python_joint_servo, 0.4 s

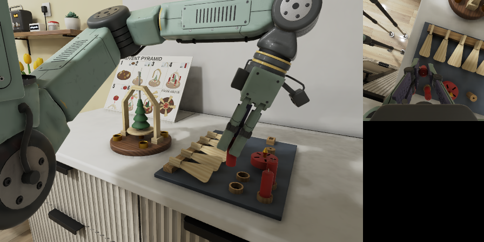R joints -14 119 79 107 54 110 -16, 515 -235 107, -6 34 -94, 99 16 -1, 18. Torso joints 618. Base. Camera 101 -291 268, 89 35 -28, 37 -93 2
arm.servo_j([-0.250, 2.069, 1.380, 1.875, 0.939, 1.920, -0.282])
arm.gripper.move(0.018)
torso.move(0.618)
base.move(0.000, 0.000, 0.000)

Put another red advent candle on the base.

arm.servo_j([-0.453, 2.019, 1.351, 1.860, 1.050, 1.987, -0.066])
arm.gripper.move(0.000)
